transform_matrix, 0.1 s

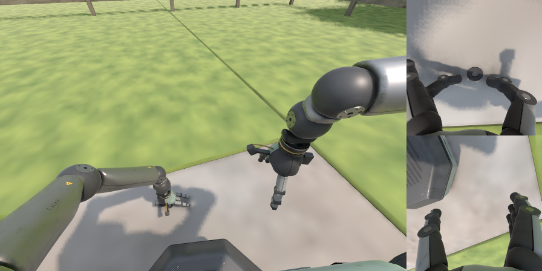R 349 -236 482, 0 1 -100, 97 -26 -1, 126, tips 0 -75 145, 23 74 147, 0 74 147, -23 74 147. L 488 143 13, 1 0 -100, -4 100 0, 41, tips 0 30 129, 23 -103 129, 0 -29 130, -23 -103 129. Base. Head -6 46. Camera 133 -9 916, 69 -7 -72, -10 -99 0
right matrix: 0.262 0.965 -0.005 0.349 0.965 -0.262 0.006 -0.236 0.005 -0.006 -1.000 0.482; gripper: 0.126; thumb: 0.000 -0.075 0.145; index: 0.023 0.074 0.147; middle: 0.000 0.074 0.147; ring: -0.023 0.074 0.147
left matrix: -0.999 -0.041 0.005 0.488 -0.041 0.999 -0.003 0.143 -0.005 -0.003 -1.000 0.013; gripper: 0.041; thumb: 0.000 0.030 0.129; index: 0.023 -0.103 0.129; middle: 0.000 -0.029 0.130; ring: -0.023 -0.103 0.129
base: 0.000 0.000 0.000
head: -0.101 0.798

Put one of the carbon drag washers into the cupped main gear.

left matrix: -0.999 -0.041 0.007 0.489 -0.041 0.999 -0.003 0.142 -0.007 -0.003 -1.000 0.003; thumb: 0.000 0.030 0.128; middle: 0.000 -0.029 0.131; ring: -0.023 -0.102 0.129
